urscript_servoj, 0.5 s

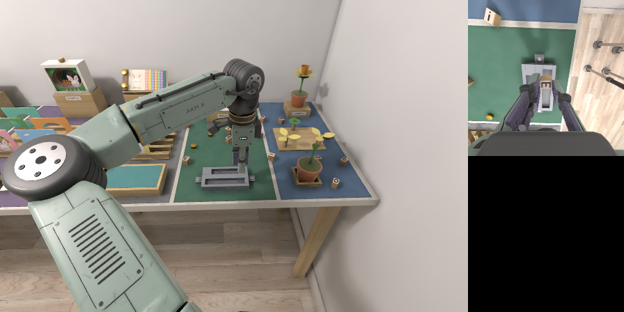R joints -61 103 79 106 -106 -96 32, 695 49 88, 0 0 -100, -98 -19 0, 21. Torso joints 598. Base. Camera 239 11 514, 75 10 -66, 13 -99 0
servoj([-1.0608, 1.8000, 1.3822, 1.8458, -1.8433, -1.6804, 0.5564])
rq_move(209)
set_torso([0.598])
set_base([0.000, 0.000, 0.0000])

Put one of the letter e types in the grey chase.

servoj([-1.0635, 1.7766, 1.3990, 1.8660, -1.8215, -1.6733, 0.5762])
rq_move(219)
